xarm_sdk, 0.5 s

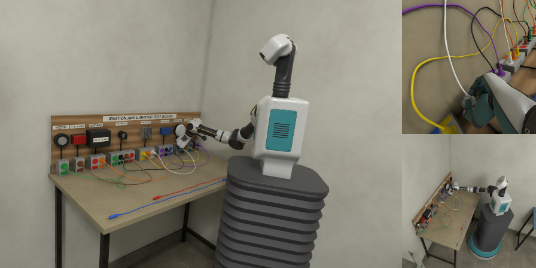R 492 -616 43, 23 -66 -72, 49 71 -50, 2, tips 18 34 106, 19 58 108, 7 45 63, -10 43 56, -22 42 51. Base. Camera 161 1041 555, 13 -97 -22, -98 -15 12
arm.set_servo_cartesian([492.4, -616.3, 43.3, -144.9, 28.9, 164.5])
arm.set_gripper_position(17)
arm.move_thumb(17.7, 34.4, 106.2)
arm.move_index(18.6, 58.0, 107.9)
arm.move_middle(6.8, 44.7, 62.8)
arm.move_ring(-10.1, 43.0, 55.9)
arm.move_little(-21.9, 41.9, 50.7)
base.move(0.0, 0.0, 0.0)

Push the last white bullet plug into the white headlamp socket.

arm.set_servo_cartesian([499.9, -621.7, 43.5, -144.9, 28.9, 164.5])
arm.set_gripper_position(0)
arm.move_thumb(18.5, 38.4, 105.0)
arm.move_index(19.3, 54.0, 105.8)
arm.move_middle(6.8, 44.0, 63.4)
arm.move_ring(-10.0, 42.6, 56.0)
arm.move_little(-21.5, 41.6, 50.9)
base.move(-0.1, 0.0, 0.0)
